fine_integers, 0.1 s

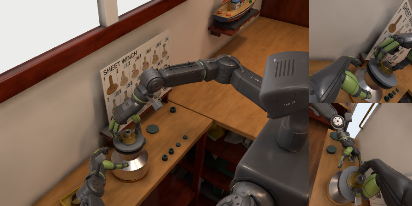R 540 27 177, 0 -2 -100, 55 84 -1, 52, tips 15 12 124, 23 79 125, 6 79 125, -10 40 66, -21 39 59. L 545 94 107, -11 -90 -42, -99 12 2, 88, tips 15 4 124, 24 -98 125, 6 -99 125, -10 -40 66, -22 -39 59. Base. Camera -53 669 979, 47 -64 -61, -81 -59 0
53960,2748,17749,8988,30073,-253,5191,1461,1225,12413,2336,7927,12531,650,7906,12500,-975,4026,6615,-2111,3940,5942,54472,9383,10683,14222,-15809,8860,8783,1526,446,12420,2390,-9802,12512,635,-9872,12530,-985,-3989,6580,-2157,-3885,5938,0,0,0

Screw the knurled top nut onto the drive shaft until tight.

54002,2899,17727,9208,30013,-270,4807,1464,1144,12409,2336,7415,12531,650,7393,12499,-981,4007,6554,-2087,3943,5950,54486,9387,10672,14224,-15811,8854,8813,1481,500,12424,2397,-9879,12516,638,-9916,12534,-989,-3986,6572,-2106,-3928,5924,-5,-4,2
